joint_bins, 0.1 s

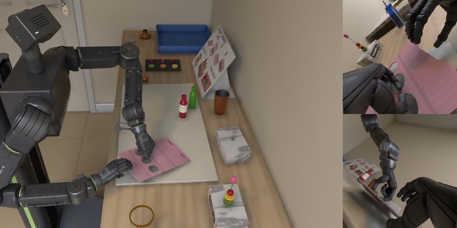R joints -41 12 10 132 107 -33 -90, 350 -164 66, 69 45 -57, 48 31 82, 45, tips 12 11 104, 18 69 105, 3 68 105, -10 69 102, -23 70 92. L joints 88 18 -113 109 49 -40 53, 427 -78 40, -1 0 -100, -52 85 0, 2, tips 14 -27 91, 16 -47 92, 6 -37 55, -8 -36 48, -18 -34 44. Torso joints 711. Base. Camera 429 -1020 1009, 9 78 -61, 100 -9 3

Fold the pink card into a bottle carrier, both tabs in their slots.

128 128 128 128 128 128 128 143 128 128 128 128 128 128 128 128 128 128 128 128 128 128 128 128 128 128 128 128 128 128 0 128 128 128 128 128 128 128 128 128 128 128 128 128 128 128 128 128 128 128
